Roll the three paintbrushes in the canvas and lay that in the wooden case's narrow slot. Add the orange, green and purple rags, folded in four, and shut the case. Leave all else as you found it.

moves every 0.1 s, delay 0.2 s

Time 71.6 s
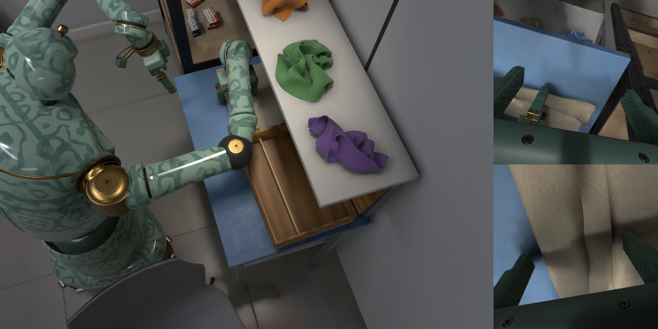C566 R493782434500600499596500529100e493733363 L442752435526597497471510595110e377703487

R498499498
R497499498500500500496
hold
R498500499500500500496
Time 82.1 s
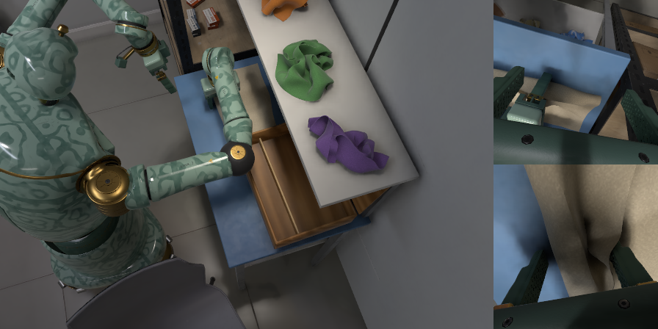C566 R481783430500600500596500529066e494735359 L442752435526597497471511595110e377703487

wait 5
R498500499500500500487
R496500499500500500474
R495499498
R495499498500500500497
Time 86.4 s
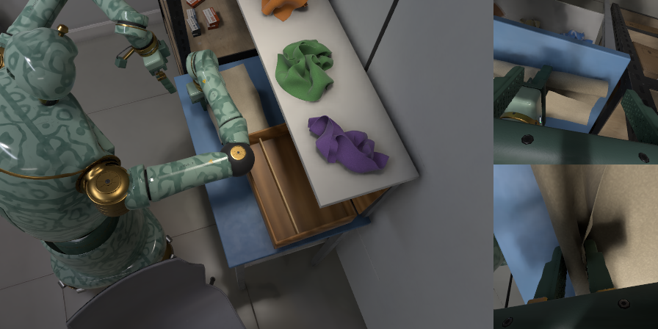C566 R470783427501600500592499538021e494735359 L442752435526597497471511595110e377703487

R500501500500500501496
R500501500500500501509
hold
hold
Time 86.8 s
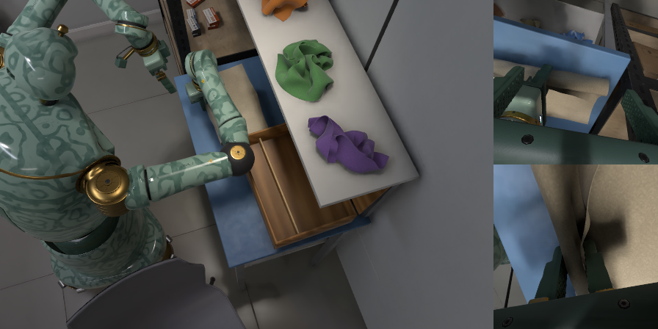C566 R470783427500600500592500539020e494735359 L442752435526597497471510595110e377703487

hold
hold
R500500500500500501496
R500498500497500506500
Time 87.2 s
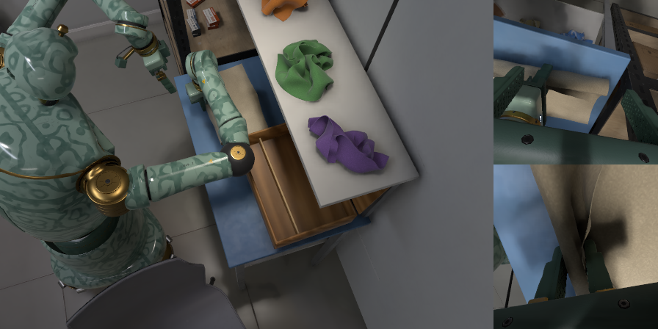C566 R470783427500600500592500539020e494736359 L442752435526597497471510595110e377703487

R500496500495500512496
R500497500493500516500e498506504
R500497500493500517500
R500497500493500517500
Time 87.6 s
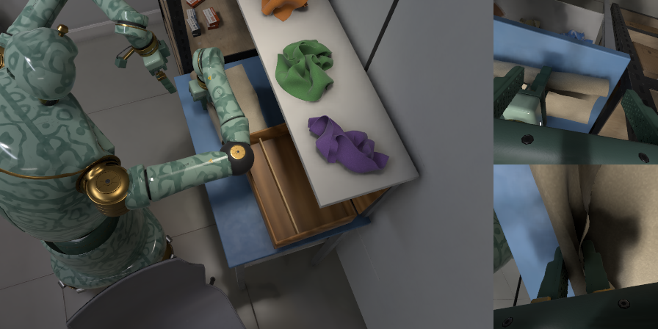C566 R470782427489599495591512539017e494736359 L442752435526597497471511595110e377703487

R500496500493500516500
R500497500493500516500
R501497500493500516500
R501497500493500516500
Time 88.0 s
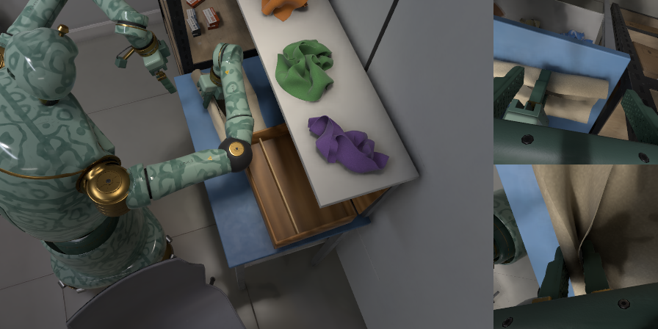C566 R470781427465593485585538536016e492737362 L442752435526597497471510595110e377703487

R501497499493500516500
R500498500493500516500
R501498500493500516500
R501497500493500516500
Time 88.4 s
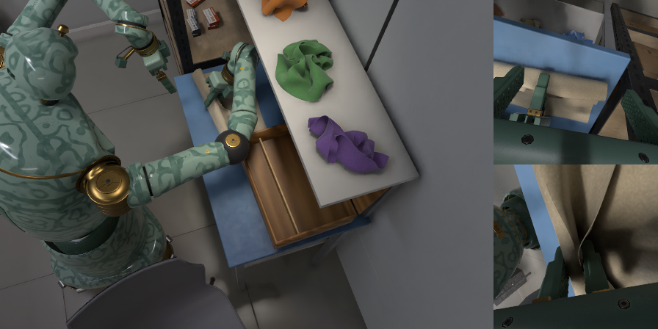C566 R471780427444580477573561531016e490737368 L442752435526597497471510595110e377703487

R501497500493500515500
R501498501496500509500
hold
R500499499500500500500
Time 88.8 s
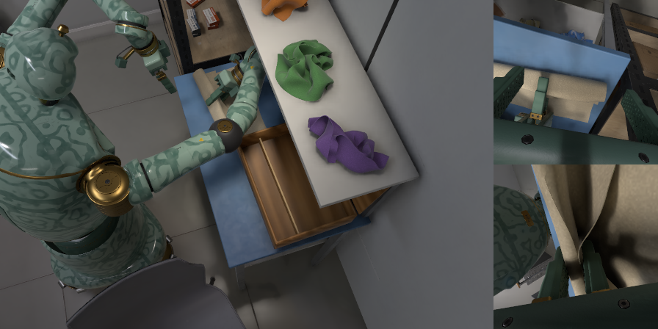C566 R471779427428562470558578524016e486736376 L443752435526597497471510595110e377703487

hold
hold
hold
hold
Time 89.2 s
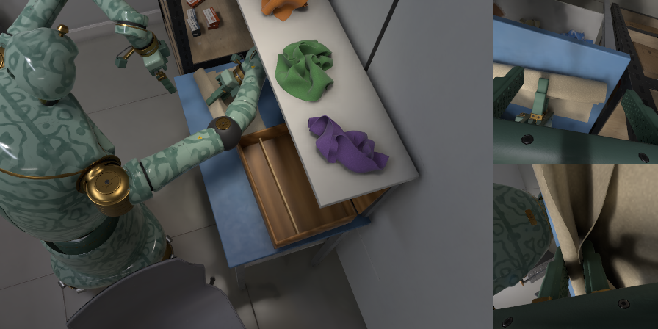C566 R472779427427562470557579524016e485736377 L443752435526597497471510595110e377703487

hold
hold
hold
R499498500500500500507
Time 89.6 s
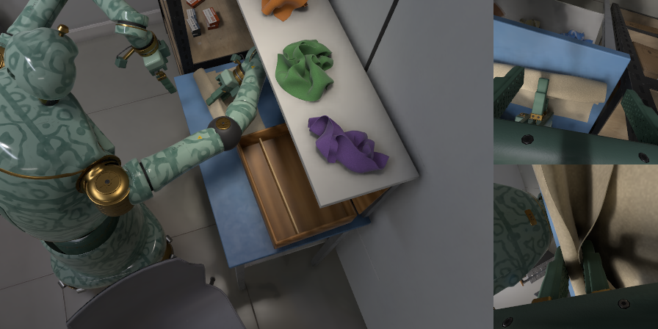C566 R472779427427562470557579524016e485736377 L442752435526597497471511595110e377703487

R498497499500500500514
R498496499
R500498499
R503494501501500499500
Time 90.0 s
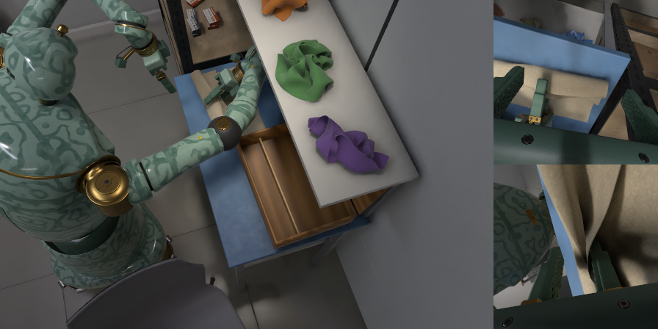C566 R471778427427562470557579524030e485735377 L442752435526597497471511595110e377703487

R506491503501500497504
R509491504501500496500
R510492503502500496500
R513494501505501494500
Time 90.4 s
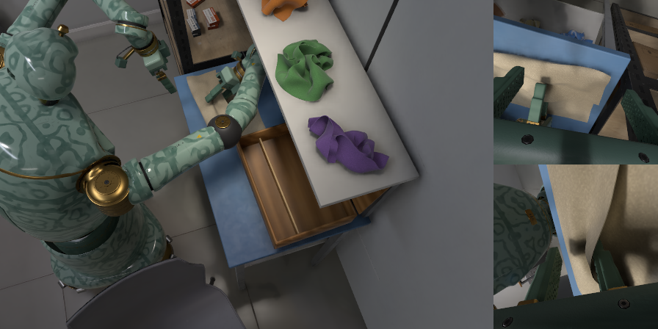C566 R473776428429564470559577524034e485733377 L442752435526597497471510595110e377703487

R516495500508501491504
R517496500510502489500
R517496500511502489500
R518496500510502489500
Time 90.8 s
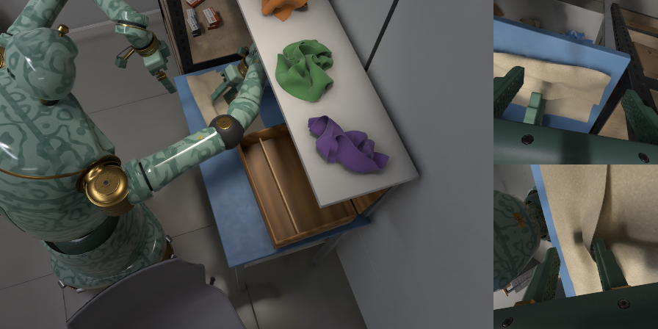C566 R479774429436573476567568530038e487730375 L443752435526597497471511595110e377703487

R518496499510501489504
R518497495508499488500
R517500490507498486500
R517501488505497485500
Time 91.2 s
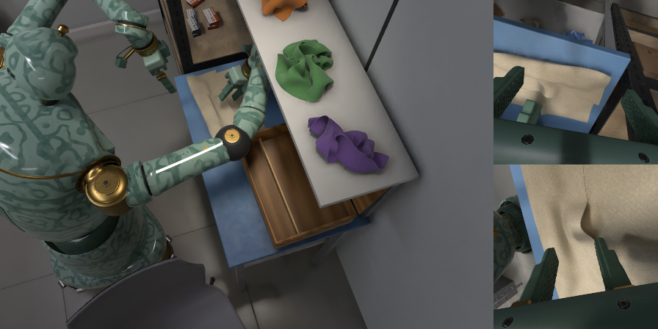C566 R486773428448585489577552537042e491729367 L442752435526597497471511595110e377703487

R517501487505497485504e508500479
R517500487505497486500
R517500487505497486500
R517499488505497485500
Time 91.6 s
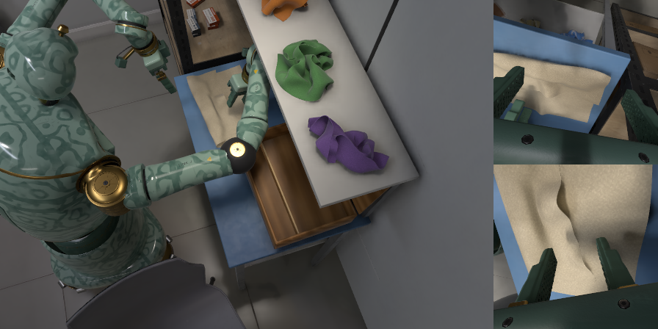C566 R494773423468595495584531544046e495728358 L442752435526597497471511595110e377703487

R517499488505497485504
R517499488505497485500
R516499489504497487500
R510499493503498492500
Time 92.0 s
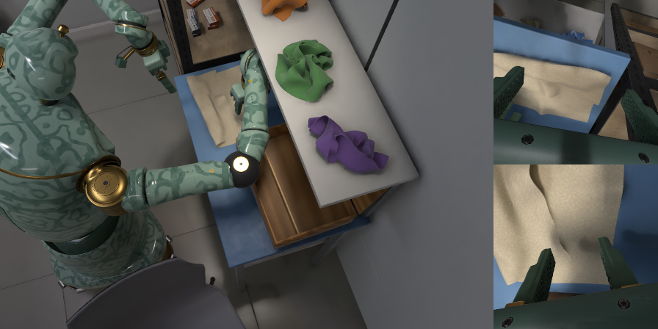C566 R501773418489599501587510549050e497727348 L442752435526597497471511595110e377703487

R504499497501499497500
R500500499
hold
R499500500 L499499500
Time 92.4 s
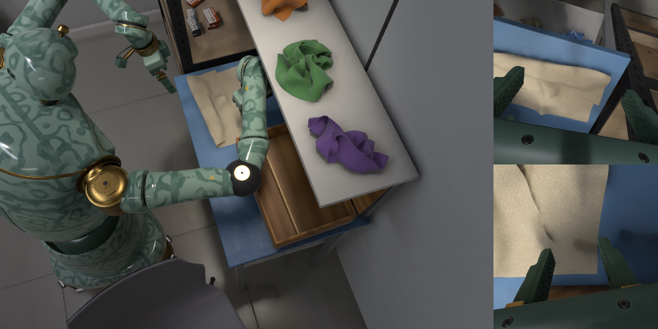C566 R505773416499600504586499551050e497727342 L442752435526597497471511595110e377703487

R497499504 L497499503 B500498498
R494499510500499500500 L493499507500499500500 B500496495
R491499515500498500500 L489500511500498500500 B499493491
R487500520500497500500 L486500515500497500500 B499490487
R484500525500497500500 L483499518500497500500 B499487484
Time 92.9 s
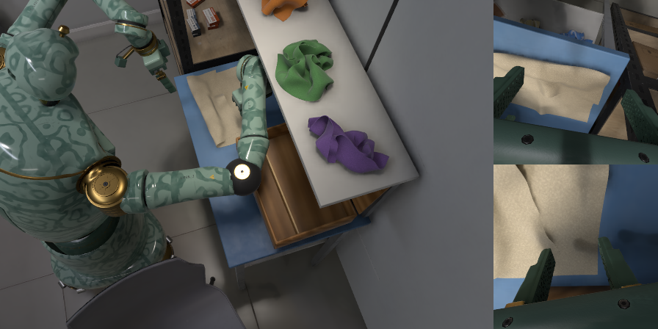C566 R504773416499600503586499551050e498727343 L442752435526597497471511595110e377703487

R483500528501497500500 L481499520500496500500 B499486483
R482499529501496500500 L480500522500496500500 B499485482
R481499529500496499500 L479499522500496500500 B499485482
R483499527500497499500 L481499520500497501500 B499486483
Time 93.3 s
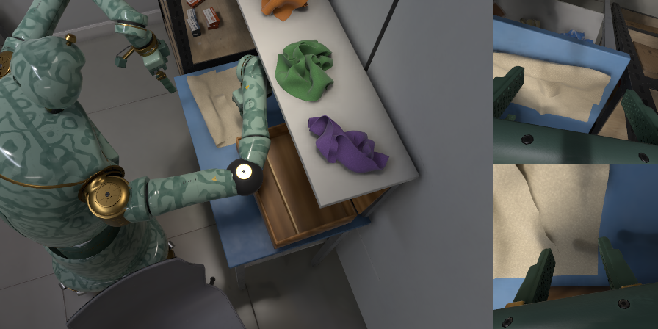C566 R505773416499600503586499551050e499727343 L442752435526596497471511595110e377704487

R485500525500497500500 L483500518501497501500 B499488484
R487499520 L486500515501498500500 B499490487
R490499514500498500500 L489499510500498500500 B500493491
R494499508 L493499506 B500495495
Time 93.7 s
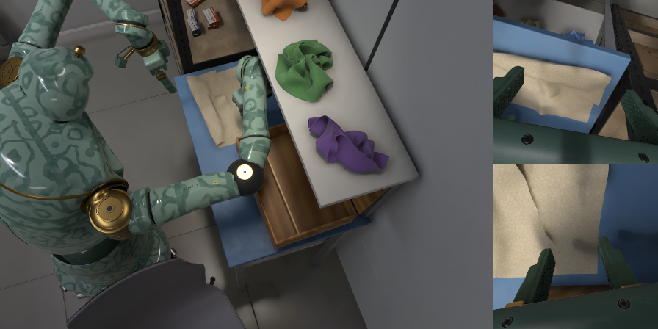C566 R505773416499600503586499551050e499726343 L443752435526597497471511595110e377705486

hold
hold
R499499500
hold
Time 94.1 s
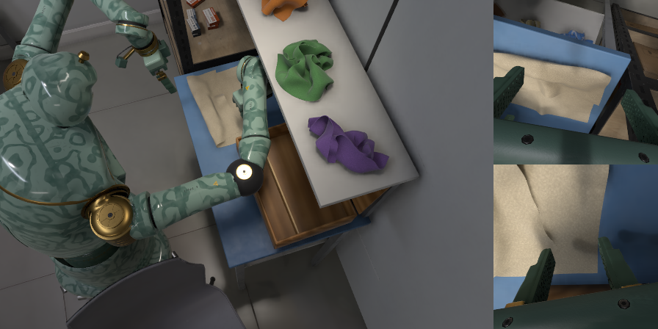C566 R505773415499600503586499551050e499726342 L443752435526597497471511595110e376705486

hold
hold
Le499496499
Re500500501 Le494482495
Le492470490
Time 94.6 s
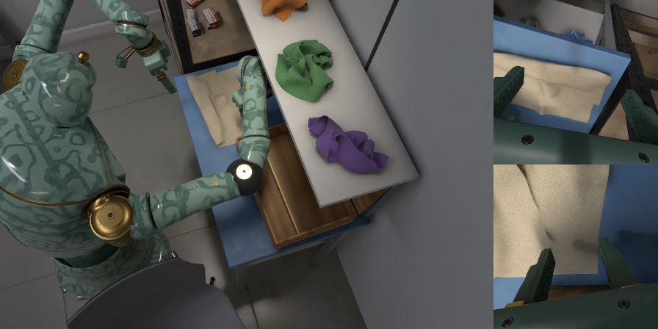C566 R505773416499600503586499551050e499726342 L443752435526597497471511595110e376705486

Le490466488
L499499500e490465485
Le491466483
Le492467481
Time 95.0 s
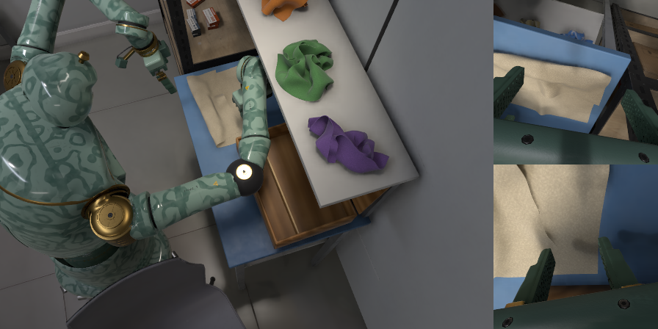C566 R505773416499600503586499551050e499726342 L443752435526597497471511595110e373695483

L499499500e493467478
Le494468476
L499499500e497479483
Le499492493
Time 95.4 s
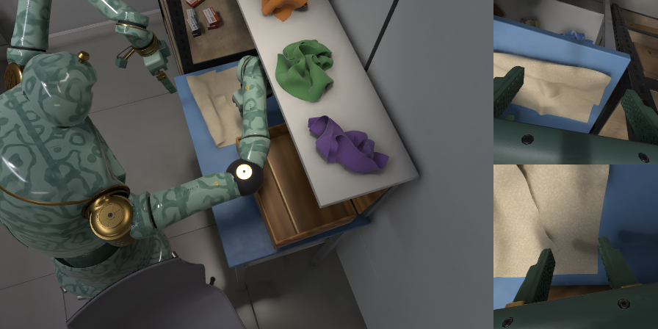C566 R505773416499600503586499551050e499726342 L443752435526597497471511595110e370681475

hold
hold
hold
R500500498500505500500 L506503500500494499493e507503501
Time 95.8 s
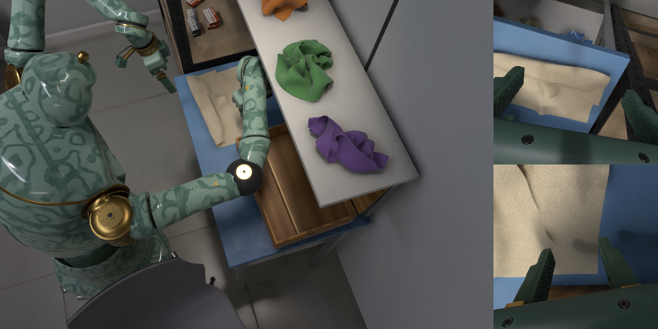C566 R505773416499600503586499551050e499726342 L442752435526597497471511595110e369676470

R501501496500509500500 L513507502500488498487e513507503
R502502495499511500500 L516510502500485497500e517510504
R502501495499511500500 L516509502500485496493e516511504
R501500496500511500500 L515509502500485496500e517511503
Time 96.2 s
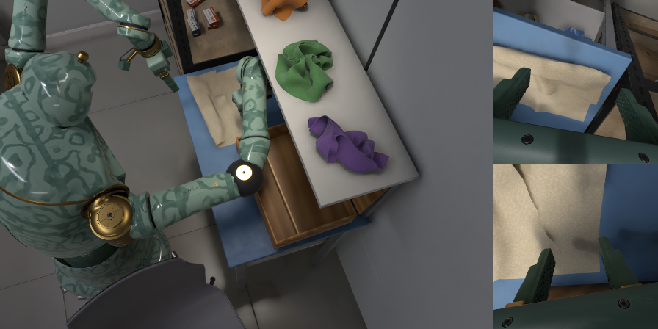C566 R505774415499600503589499545050e499726342 L445754435527596499464511592097e372677471

R501501496500511500500 L515509503500485497493e518513503
R501501496500511500500 L516509502500485497500e518513503
R501501495499511500500 L515509502500484497494e518513502
R501501495499511500500 L515508502500485496500e518510498
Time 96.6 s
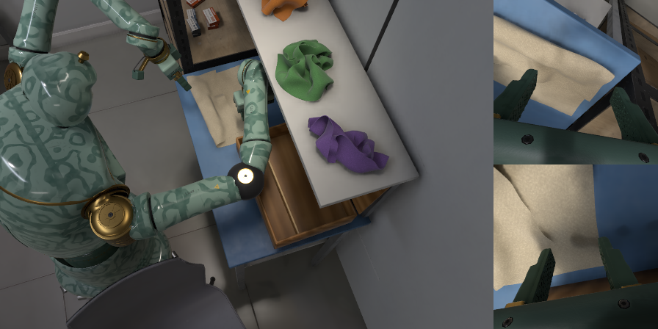C566 R506774413500600503595500531050e499727340 L452758436531595505445513582083e379682472

R501501495500511500500 L515509502501485496493
R501501496500511500500 L515509503501485497500
R501502496500511500500 L516508503500485497496
R501503496 L518508505498485499500
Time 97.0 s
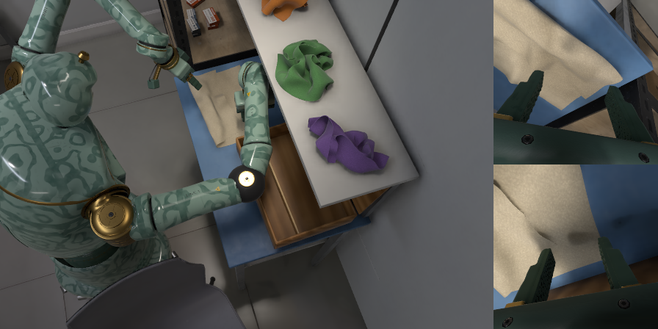C566 R506775412500600502599500515050e500728339 L458762437533594513428516568070e386686471

R501503497500502500500 L520508507496484500496
R500504497 L521507508495483501500
R500504497 L522506509495483501497
R500504497 L521506509495484501500
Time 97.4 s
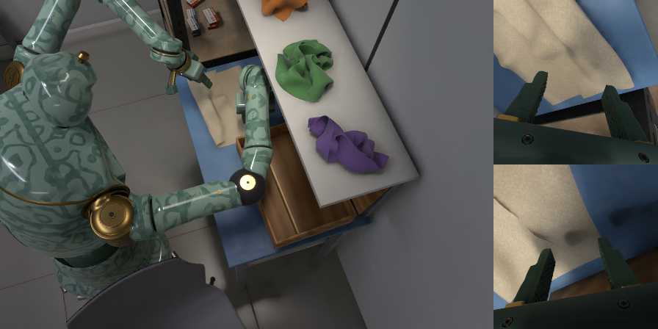C566 R507776410500600502600500505050e500730337 L466766439531594518415519550062e394689468

R500504498 L521507508495484501496
L522507508494483501500
L522507508495484502500
L519508510495488505500
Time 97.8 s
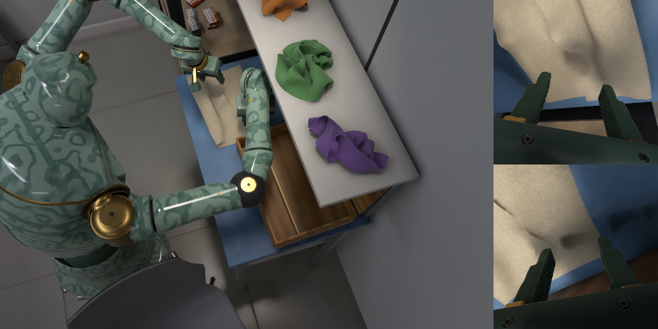C566 R507778409500600502600500505050e500731336 L475769443524596517405519526055e402694466

L517510510496491507497
L516512511496493509500
L515512510496494509500
L515512510495494509500
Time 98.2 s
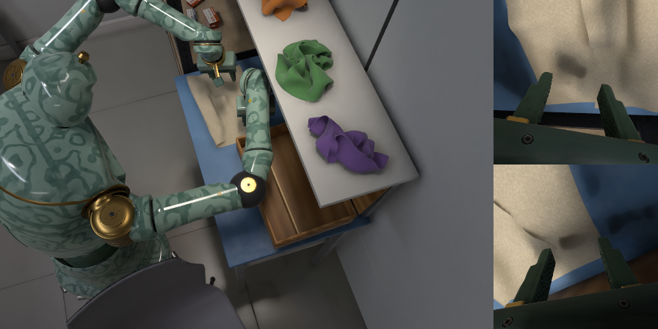C566 R507778409500600502600500505050e500731336 L484773447514598513401513506052e410700461

L514511510496494508500
L510508506498496505500
L505503503499498502497
L500497501500499500497
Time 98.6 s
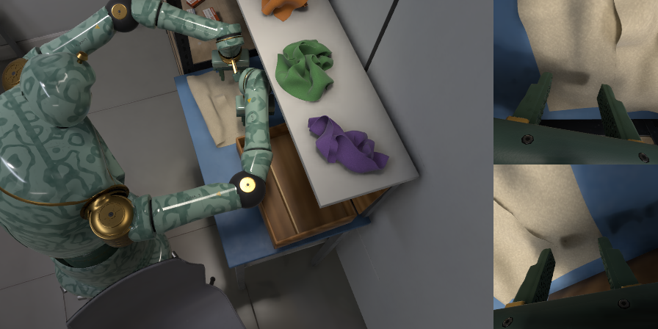C566 R507778409500600502600500505050e500731336 L490778451500600507400500497052e420710453

hold
R500500499
hold
L499499499
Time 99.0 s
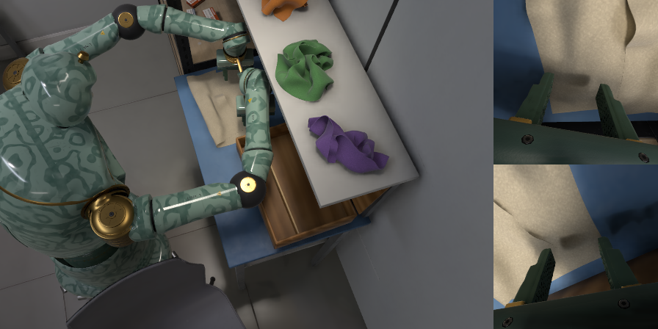C566 R507778409500600502600500505050e500731336 L491778452497600506400498495049e421712450

hold
hold
R501505501500500500496 L502506501
R502511502 L504511501
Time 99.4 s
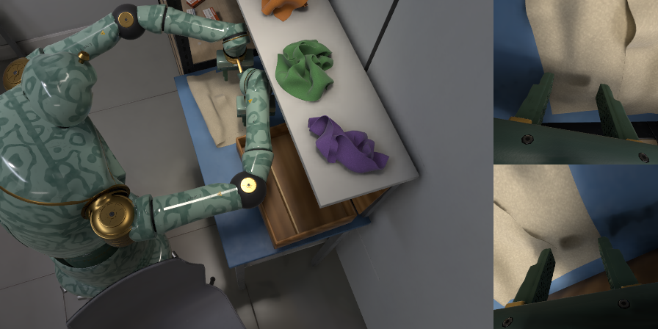C566 R507779409500600502600500505050e500731336 L491779451497600506400498495049e421712450

R501513501 L503513501
R500510500 L501511500
R499505499
L499502500
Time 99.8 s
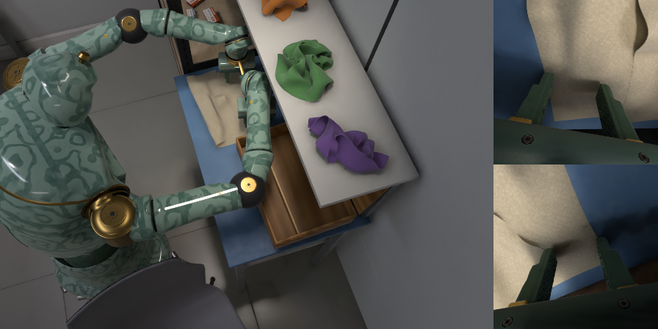C566 R508782410500600502600500505046e500733337 L493782452497600506400498495049e423715449

hold
L499501500
R500502500499500500490 L499501500500500500460
R500502499499500500490 L499501500500500500460
